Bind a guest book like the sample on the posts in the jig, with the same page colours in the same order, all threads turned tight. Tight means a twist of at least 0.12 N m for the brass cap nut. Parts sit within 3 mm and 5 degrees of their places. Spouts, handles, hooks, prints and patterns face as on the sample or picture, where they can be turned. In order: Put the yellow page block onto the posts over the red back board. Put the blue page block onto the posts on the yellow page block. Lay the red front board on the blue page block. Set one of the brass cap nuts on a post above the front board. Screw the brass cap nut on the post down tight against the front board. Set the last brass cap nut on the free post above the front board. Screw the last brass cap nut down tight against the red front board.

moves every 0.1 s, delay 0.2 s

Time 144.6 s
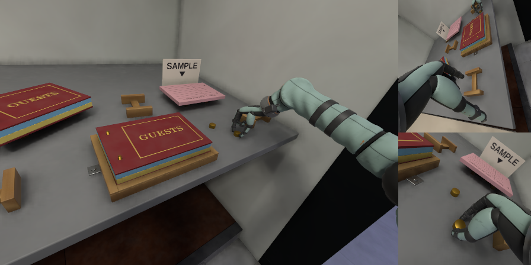C534 R544578371479597486443500582011t513521605i513554606m505536562e599546293 L414538256500600500466500406054t513506605i513415605m505464563e379526174 E478512

R500498499t501514496i502485495m500500497
R501495499i502487496
R501491499t501514496i502487496m500500497
R502486500
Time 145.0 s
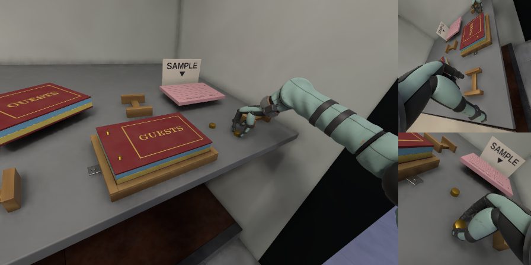C534 R544578371479597486443500582009t513522604i513552605m505536560e599546293 L414538256500600500466500406054t513506605i513415605m505464563e379526174 E478512

R500481499m500500497
R488479494500503500500
R472478487500505499500
R458479480500507499500i502486495m500500498
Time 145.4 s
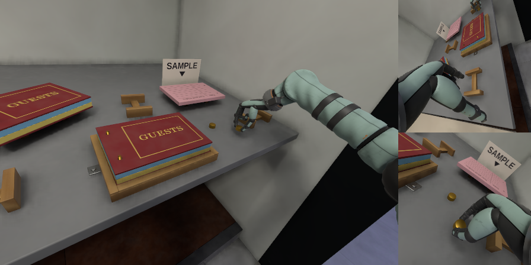C534 R543572371479597486443500582009t513523604i513553605m505536557e598544293 L414538256500600500466500406054t513506605i513415605m505464563e379526174 E478512

R449482476500509500500 L500499499
R446484474500510501500
R445485473500509501500m500501498
R445487474500509501500e473487510
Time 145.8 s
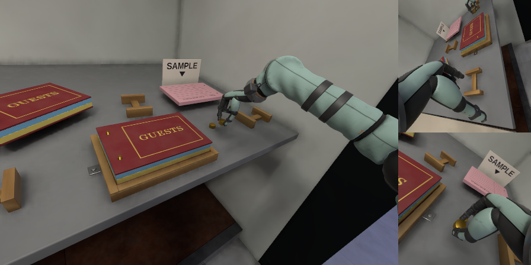C534 R524564362478597488453500588009t513523604i513553605m506536555e595539294 L414538256500600500466500406054t513506605i513415605m505464563e379526174 E478512

R444488474500510501500
R445488473500510500500
R445488474500510500500
R445489474500510501500
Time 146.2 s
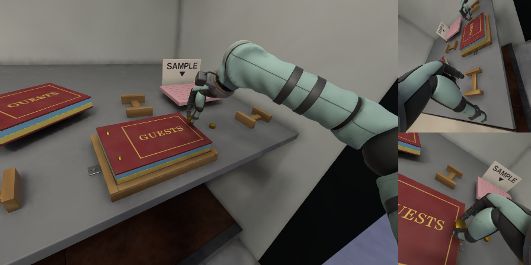C533 R497559350476597492468500595010t513523604i513552605m506537553e581532299 L414538256500600500466500406054t513506605i513415605m505464563e379526174 E478512

R445491474500509501500
R445492474500509501500
R447493474500510501500
R457496479500508500500
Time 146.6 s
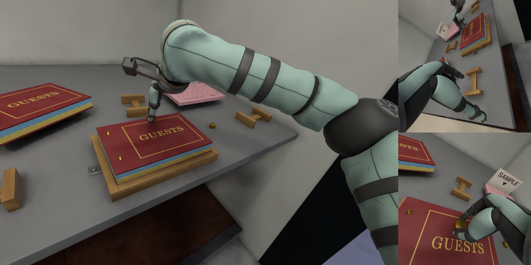C533 R475556341475597495480500598010t513523604i513552605m506537553e565527301 L414538256500600500466500406054t513506605i513415605m505464563e379526174 E478512

R470499485500505500500
R486500492500503501500
hold
R502498499
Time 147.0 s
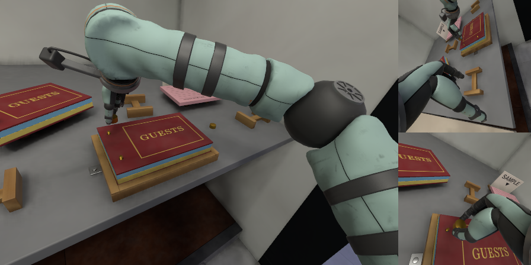C533 R458555333475597498491500600010t513523604i513552605m506537553e546523299 L414538256500600500466500406054t513506605i513415605m505464563e380526174 E478512

hold
hold
hold
R502499500
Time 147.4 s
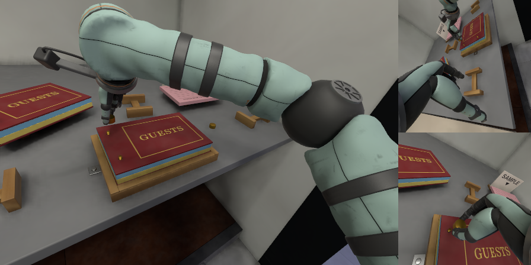C533 R457555333475597498491500600010t513523604i513552605m506537553e545523298 L414538256500600500466500406054t513506605i513415605m505464563e379526174 E478512

R503499500
hold
hold
hold
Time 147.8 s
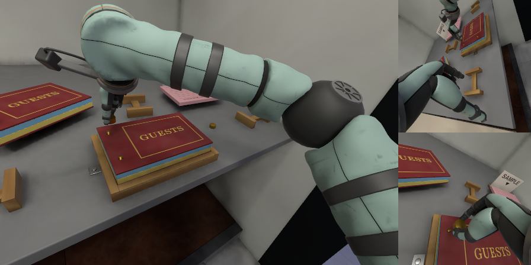C533 R458555333475597498491500600010t513523604i513552605m506537553e545523298 L414538256500600500466500406054t513506605i513415605m505464563e379526174 E478512

R498504499
R495510499
R496510499
R498508499
R500506499
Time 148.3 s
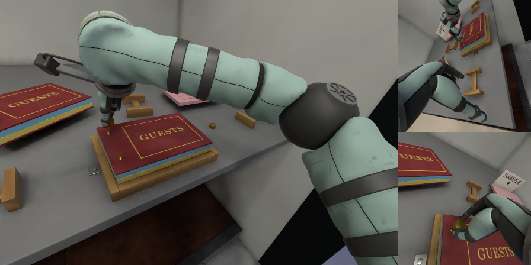C533 R456558333475597498491500600010t513523604i513552605m506537553e544525299 L414538256500600500466500406054t513506605i513415605m505464563e379526174 E478512

R501504499
R501503499t502514496i502487496
R501503499
R502502499
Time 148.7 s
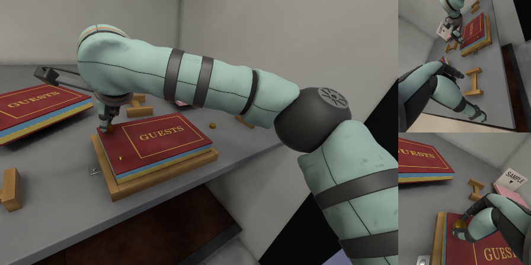C533 R455561333475597498491500600010t513523604i513552605m506537553e543526299 L414538256500600500466500406054t513506605i513415605m505464563e379526174 E478512

R502500499
hold
hold
hold
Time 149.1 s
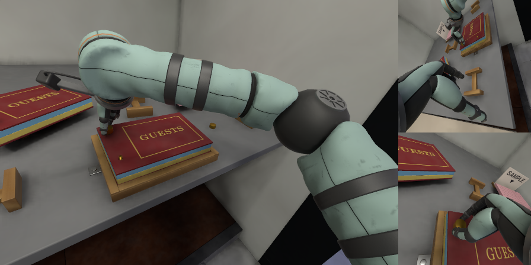C533 R455563333474597498491500600009t514523604i513553605m506537553e543527299 L414538256500600500466500406054t513506605i513415605m505464563e379526174 E478512

hold
R502499500
hold
hold
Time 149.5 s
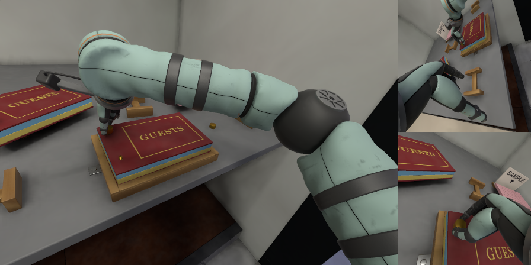C533 R455563333475597498491500600009t514523604i513553605m506537553e543527299 L414538256500600500466500406054t513506605i513415605m505464563e379526174 E478512

R501499499
hold
hold
Rt501510498i502489497
Rt500503499i500496499
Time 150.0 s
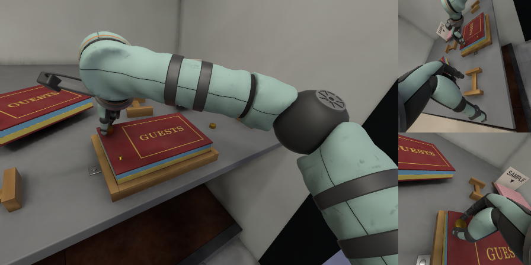C533 R455563333475597498491500600012t513522604i513555606m506537553e543527299 L414538256500600500466500406054t513506605i513415605m505464563e379526174 E478512

Rt500499500i500501500
Rt500499500i500501500
R501499499t500498500i500502500
Rt500498500i500502500
Rt500496500i500506500m500500501
Rt500497500i500505500m500499505
Rt499499500i500503500m500498506
Rm500499506
Rm500500505
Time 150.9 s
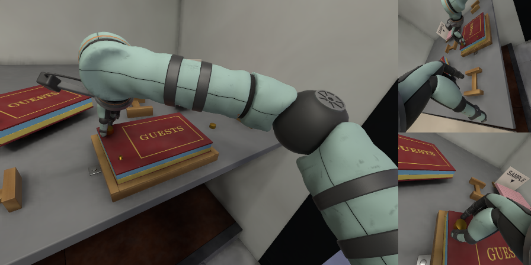C533 R455563333475597498491500600017t513518604i513560606m506537554e543527299 L414538256500600500466500406054t513506605i513415605m505464563e379526174 E478512

R502498499
R502497499
hold
R500497499501500498500
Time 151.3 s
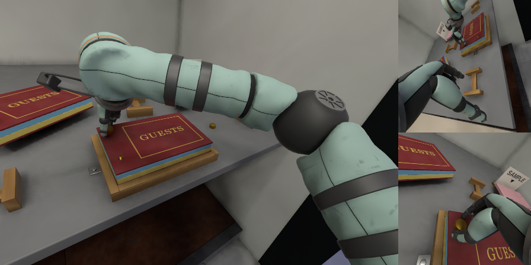C533 R456563333475597498491500600017t513519604i513560606m506536561e544527299 L414538256500600500466500406054t513506605i513415605m505464563e379526174 E478512

R493499498502500486500
R487501495502500475500
R490500491502500481500
R499498490
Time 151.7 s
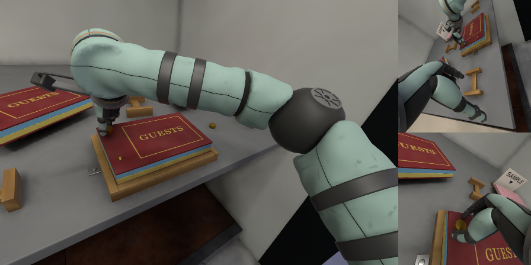C534 R454563333488599499491500600017t513519604i513560606m506536562e532525295 L414538256500600500466500406054t513506605i513415605m505464563e379526174 E478512

R509498495
R515498500500500500500e511498503
R516498499e511496503
R514498494i500496499
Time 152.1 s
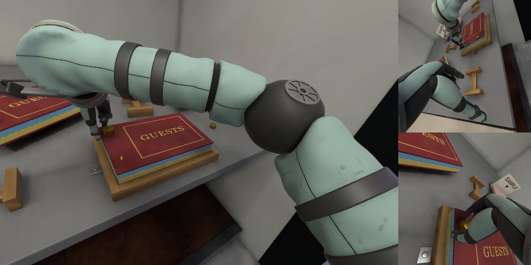C533 R454563331500600501491499600017t513519604i513561606m506536562e531524294 L414538256500600500466500406054t513506605i513415605m505464563e380526175 E478512

R509498489
R505498486i500493499
R506498489i501491499
R507498498i502490498
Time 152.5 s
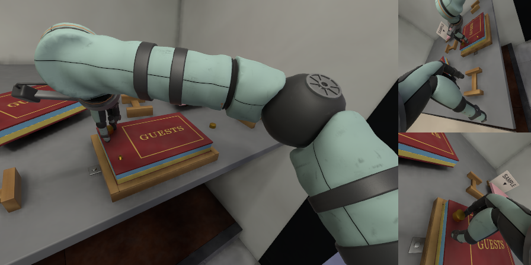C534 R459563329500600501491499600020t513519604i512566606m506536562e536521295 L414538256500600500466500406054t513506605i513415605m505464563e379526174 E478512

R501498517i502492498
R493499531i501500500
R489499522i500503501
R487499507
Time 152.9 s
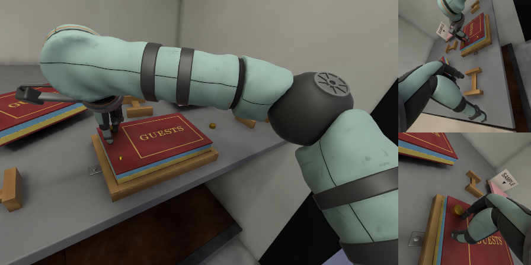C533 R460563330500600500491500600015t512519604i513556604m506536562e537522296 L414538256500600500466500406054t513506605i513415605m505464563e379527175 E478512

R487498501i499502501
R489498503t504505500
R493499509t505508500
R497499513t504510499
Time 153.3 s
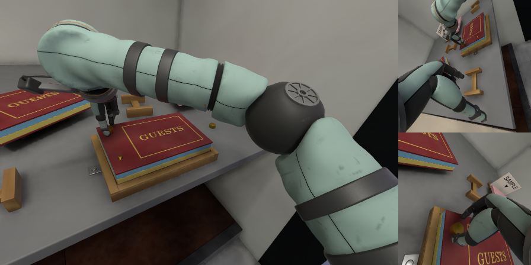C533 R454563336501600500491500600022t509513605i513559605m506536562e530525295 L414538256500600500466500406054t513506605i513415605m505464563e379526175 E478512

R497498509t501511499
R496498499t498509499
R501498479t498502500
R508498466t498498500
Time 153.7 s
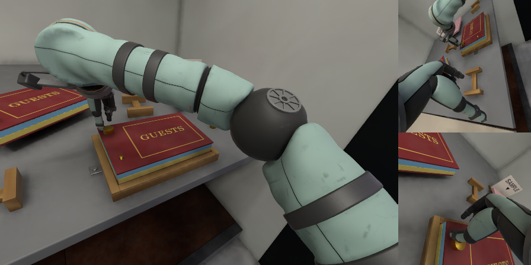C534 R451564340501600500491500600015t515521604i512560606m506536562e525527292 L414538256500600500466500406054t513506605i513415605m505464563e380526174 E478512

R514498477t499496500
R516498492
R516499498
R514499495i500496499
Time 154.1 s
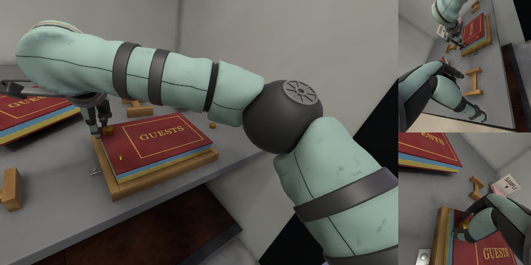C533 R453564331500600501491499600015t513520604i513561606m506536562e530524294 L414538256500600500466500406054t513506605i513415605m505464563e380526175 E478512

R510498489i500494499
R506498486
R506498489i502491499
R507498498i502490498
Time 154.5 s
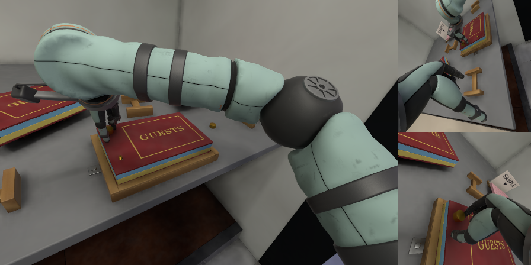C534 R459564328500600501491499600020t513519604i511566606m506536562e536522295 L414538256500600500466500406054t513506605i513415605m505464563e379526174 E478512

R501498517i502492498
R493499531i501498500
R489500522i500502501
R488499507i499503501
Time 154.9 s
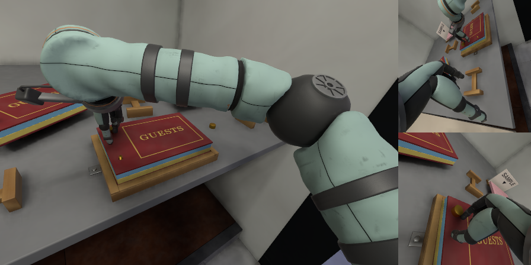C533 R460563330500600501491499600015t513519604i513556604m506536562e537523296 L414538256500600500466500406054t513506605i513415605m505464563e379527175 E478512

R488497501i499503501
R489498503t503505500
R493499509t504508500
R497499513t503510500
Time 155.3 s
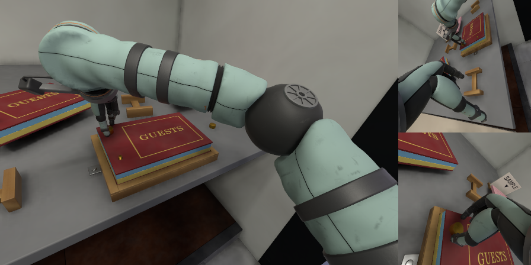C533 R455564336501600500491500600022t510513605i513559605m506536562e530526295 L414538256500600500466500406054t513506605i513415605m505464563e379526175 E478512

R496499508t501511499
R495498499t498510499
R501498480t498502500
R509498466t498498500
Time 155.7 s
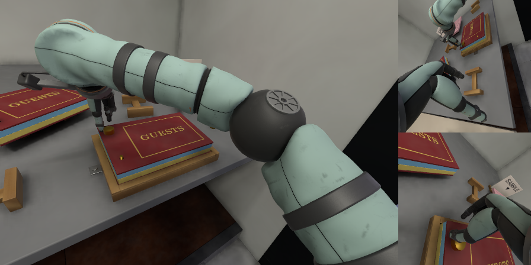C533 R452564340501600500491500600017t515519605i513560606m506536562e526527293 L414538257500600500466500406054t513506605i513415605m505464563e380526175 E478512

R515498476t499496500
R516498492e513495504
R515499498e512496503
R514499495i500496499
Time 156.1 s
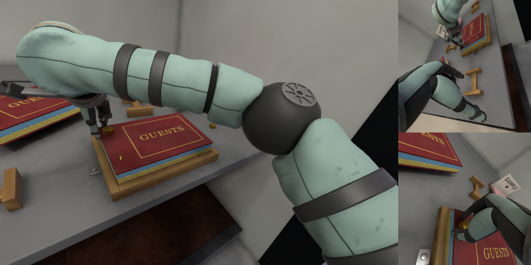C533 R454564331500600501491499600016t513520605i513561606m506536562e530525295 L414538256500600500466500406054t513506605i513415605m505464563e380526175 E478512

R511498489i500494499
R507498486
R506498490i501491499
R507498495i502490499
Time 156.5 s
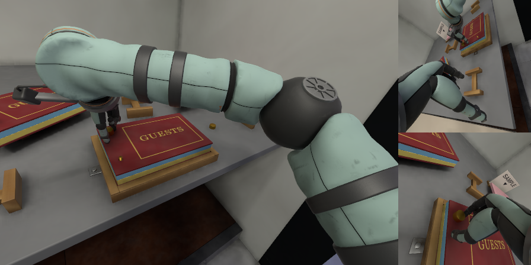C533 R459564328500600501491499600020t513519604i511566606m506536562e536522295 L414539256500600500466500406054t513506605i513415605m505464563e379526174 E478512

R506498498i502492499
Ri501498500
R502499500i500502500
Ri499504501
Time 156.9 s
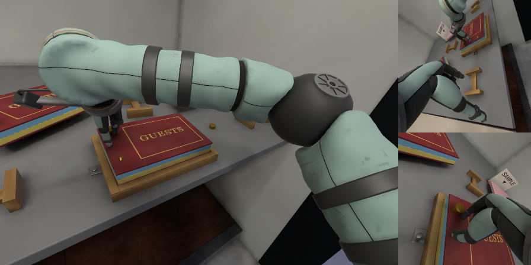C533 R461564327500600501491499600015t513519604i513557605m506536562e538521296 L414539257500600500466500406054t513506605i513415605m505464563e379527174 E478512

R501498502
R497499518
R492500531
R489500523
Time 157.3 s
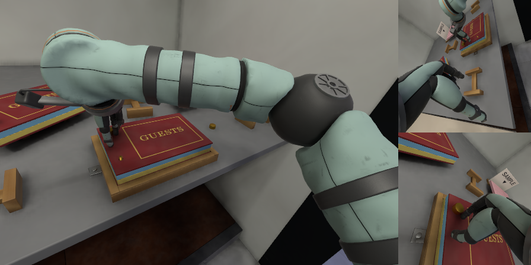C533 R461564329500600500491500600017t513519604i513560606m506536562e537523296 L414539257500600500466500406054t513506605i513415605m505464563e379527174 E478512

R488499507500500501500
R488498501
R489498503t504505500
R492499509t505508500
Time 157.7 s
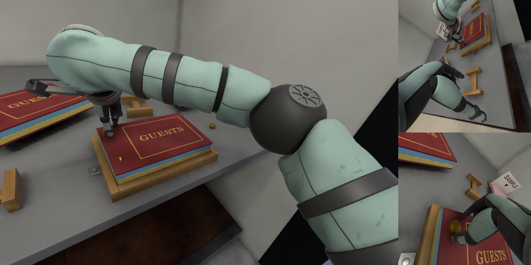C533 R456564336500600499491501600021t509514605i513560606m506536562e532526295 L414539257500600500466500406054t513506605i513415605m505464563e379526174 E478512

R496499513t504511499
R497499509t501513499
R496499499t498511499
R502498480t498503500
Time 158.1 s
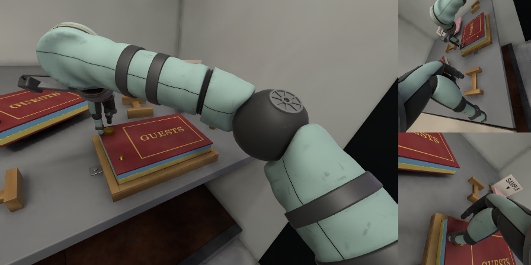C533 R452564340500600500491500600022t516514605i513560606m506536562e527528294 L414539257500600500466500406054t513506605i513415605m505464563e380527175 E478512

R509497467t498498500
R514498476t499496500
R516498492t499496500
R515499498
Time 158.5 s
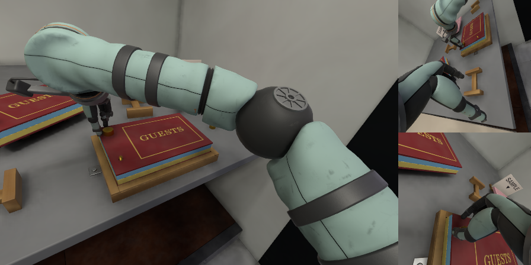C533 R452564333500600500491500600013t514522604i513560606m506536562e529526294 L414539256500600500466500406054t513506605i513415605m505464563e380526174 E478512

R514499495i500496499
R510498489i500495499
R506498486i501494499
R506498490i501492499
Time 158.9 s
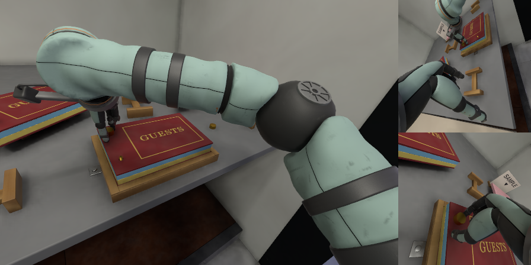C533 R458564330500600500491500600019t513519604i512564606m506536562e536524296 L414539257500600500466500406054t513506605i513415605m505464563e380526174 E478512

R507498499i502491499
R501498517i501493499
R494499531i500499500
R489499523i500503500
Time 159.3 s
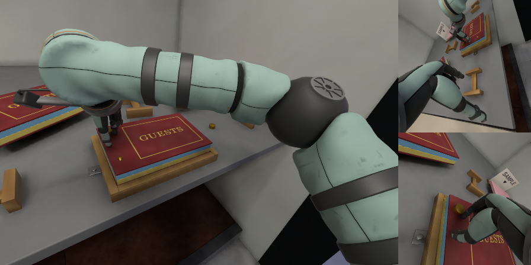C533 R460564328500600500491500600016t513518604i513559605m506536562e538523297 L414539256500600500466500406054t513506605i513415605m505464563e379527174 E478512

R488499507i500503501
R488497501
R488498503t505505500i500501500
R492499509t506508500
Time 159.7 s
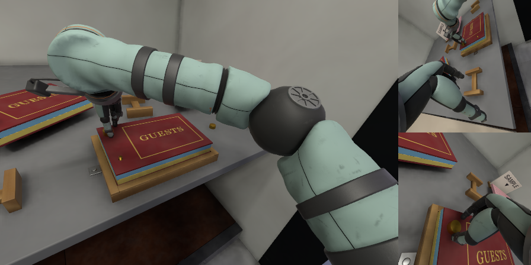C533 R456564336500600499491501600020t509514605i513559605m506536562e532526296 L414539257500600500466500406054t513506605i513415605m505464563e379526174 E478512

R496499513t505511499
R497499509t501512499
R496498500t498510498
R501497481t498503499
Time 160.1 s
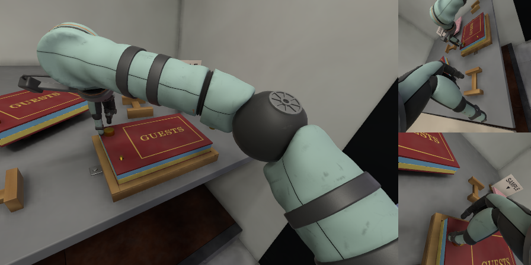C533 R452565340500600499491501600021t516514605i513560605m506536562e527528294 L414539257500600500466500406054t513506605i513415605m505464563e380527175 E478512

R509498466t498498500
R515498475t498496501
R516498492
R515499498e512496503
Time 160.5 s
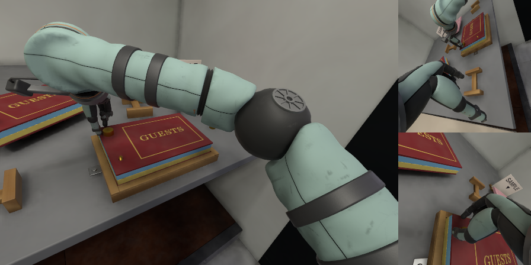C533 R452564333500600500491500600013t514522604i513560605m506536562e529526294 L414539256500600500466500406054t513506605i513415605m505464563e380526174 E478512

R514499495
R510498489i499495500
R506498486i500494500
R506498490i500492500
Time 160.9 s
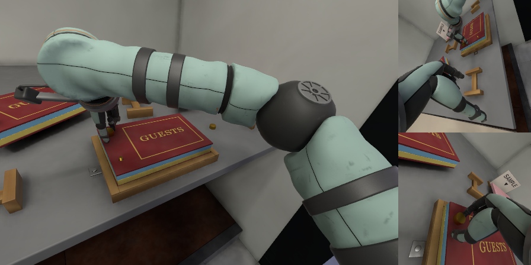C533 R458565330500600500491500600019t513519605i513564605m506536562e536524296 L414539257500600500466500406054t513506605i513415605m505464563e380526174 E478512

R507498499i502491499
R501498518i501493499
R494499531i501500500
R489499522i500503500
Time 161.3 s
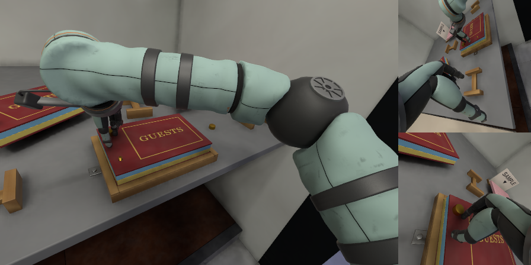C533 R460565328500600500491500600016t513519605i512559605m506536562e538522297 L414539257500600500466500406054t513506605i513415605m505464563e379527174 E478512

R488499506
R488498501
R488498504t505504499
R492499509t506507499
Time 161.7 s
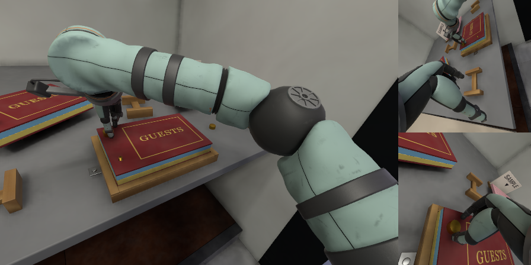C533 R456565336500600499491501600020t509515605i513559605m506536562e532526296 L414539257500600500466500406054t513506605i513415605m505464563e379527174 E478512

R496499512t507511499
R496499509t505515499
R495498501t503519498
R501498483t500513498
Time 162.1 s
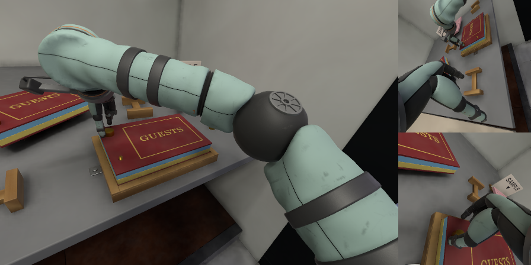C533 R452565339500600499491501600028t513507605i513560605m506536562e527528295 L414539257500600500466500406054t513506605i513415605m505464563e379527175 E478512

R509497467t498501500
R515497475t497496501
R516498491t497494501
R515499498
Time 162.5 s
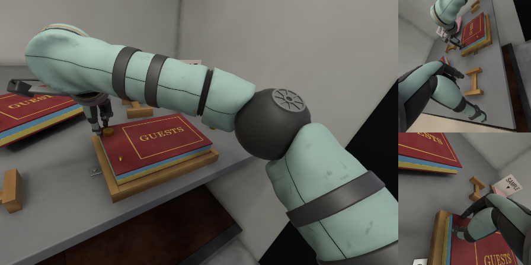C533 R452565333500600500491500600011t516525603i513560605m506536562e529526294 L414539257500600500466500406054t513506605i513415605m505464563e380526174 E478512

R515499495i499495500
R511498489i500494500
R506498486i500493499
R506498490i501492499
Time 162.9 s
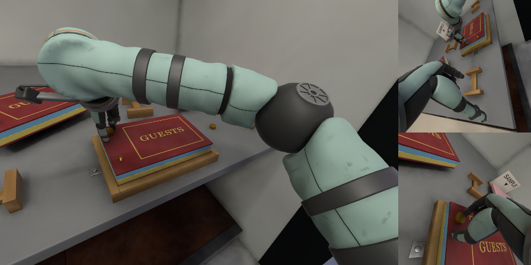C533 R458565330500600500491500600019t513519604i512565606m506536562e536524296 L414539257500600500466500406054t513506605i513415605m505464563e380526174 E478512

R508498496i501491499
Ri501496500
R503499500i500501500
Ri500503500
